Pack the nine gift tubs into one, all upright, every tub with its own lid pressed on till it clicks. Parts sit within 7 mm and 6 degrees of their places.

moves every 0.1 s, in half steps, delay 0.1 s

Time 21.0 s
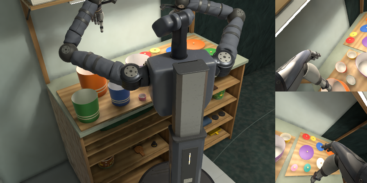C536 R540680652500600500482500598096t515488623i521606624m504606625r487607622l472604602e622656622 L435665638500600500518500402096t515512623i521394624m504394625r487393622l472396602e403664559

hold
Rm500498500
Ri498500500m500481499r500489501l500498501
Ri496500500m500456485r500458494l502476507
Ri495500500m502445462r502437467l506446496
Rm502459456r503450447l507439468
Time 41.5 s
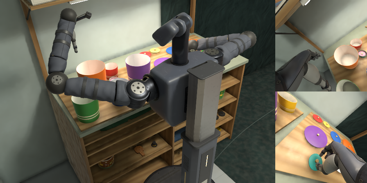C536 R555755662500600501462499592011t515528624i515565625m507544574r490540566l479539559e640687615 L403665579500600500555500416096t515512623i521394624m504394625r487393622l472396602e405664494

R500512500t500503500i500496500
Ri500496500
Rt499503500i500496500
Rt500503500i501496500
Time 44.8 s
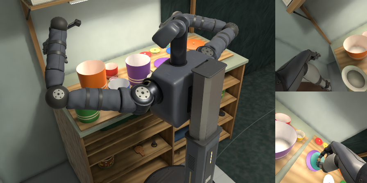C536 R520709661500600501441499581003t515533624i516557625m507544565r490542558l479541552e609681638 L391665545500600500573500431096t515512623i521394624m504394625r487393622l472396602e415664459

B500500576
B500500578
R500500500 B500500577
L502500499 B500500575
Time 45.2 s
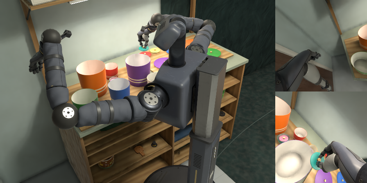C536 R486709652500600501424499565003t515533624i516558625m507544565r490542558l479541552e578680651 L388665509500600500587500450096t515512623i521394624m504394625r487393622l472396602e431664431

B500500572
B500500567
B500500560
B500500551
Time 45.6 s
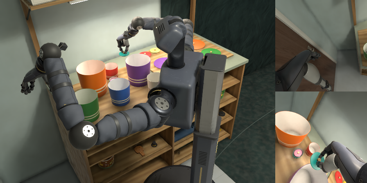C536 R458709637500600501412499547003t515533624i516558625m507544565r490542558l479541552e549680655 L393665476500600500595500470096t515512623i521394624m504394625r487393622l472396602e451664410

R503500501 B500500542
L499498503 B500500533
B500500523
R501500502 L499500503 B500500511
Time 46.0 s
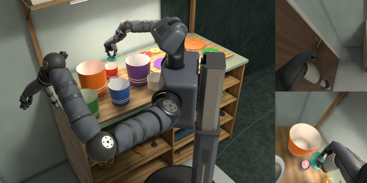C536 R444709626500600501407499536003t515533624i516558625m507544565r490542558l479541552e535681655 L399665459500600500598500482096t515512623i521394624m504394625r487393622l472396602e462664401

R502500503 L500500504
hold
hold
hold
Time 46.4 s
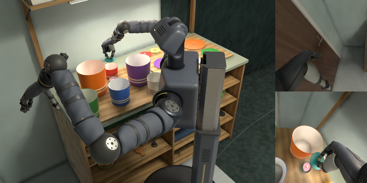C536 R443709626500600501406499535003t515533624i516557625m507544565r490542558l479541552e534681655 L399665458500600500599500483096t515512623i521394624m504394625r487393622l472396602e463664401

hold
R503498512500502500500
R503502524500506500500
R504528521
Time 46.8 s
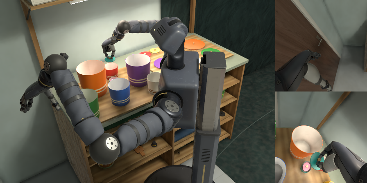C536 R443708627500600501407499537003t515533624i516557625m507544565r490542558l479541552e536681655 L399665458500600500599500483096t515512623i521394624m504394625r487393622l472396602e462664401

R503556512499502498500
R501576509499502498500
R500588507500502500500
R503586505
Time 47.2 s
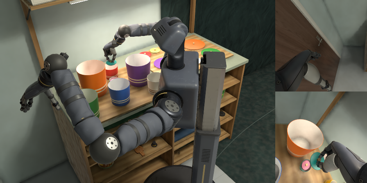C536 R443722630501600500408501539003t515533624i516558625m507544565r490542558l479541552e539684655 L399665458500600500599500483096t515512623i521394624m504394625r487393622l472396602e462664401

R503578505
R502560503
R501540502
R500520500
